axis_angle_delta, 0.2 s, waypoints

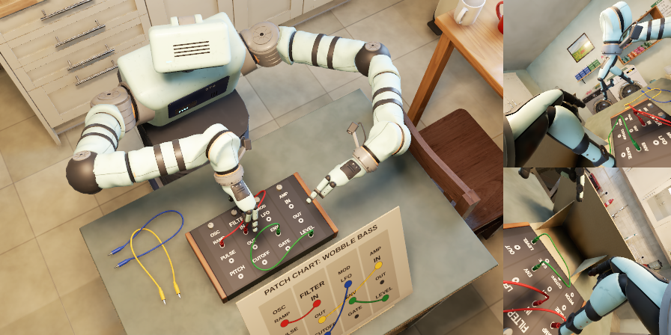R 546 -76 197, 4 -14 -99, 100 9 3, 60, tips 12 -11 103, 13 87 105, 5 37 63. L 599 100 227, -7 -55 -83, -27 81 -51, 60, tips 13 10 103, 13 -89 104, 5 -37 62. Base. Camera 988 -278 1414, -40 21 -89, 49 87 -2

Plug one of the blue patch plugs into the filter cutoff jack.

right position: -0.4 -1.3 -0.6; rotation: 0.90 0.43 0.00 0.3; gripper: 5.4; thumb: 0.0 0.8 0.0; index: -0.1 -0.4 0.0; middle: 0.0 0.0 -0.1
left position: 0.0 0.0 0.0; gripper: 5.3; thumb: -0.1 -0.7 0.1; index: 0.0 0.8 0.1; middle: 0.0 0.0 -0.1
base: 0.0 0.0 0.0
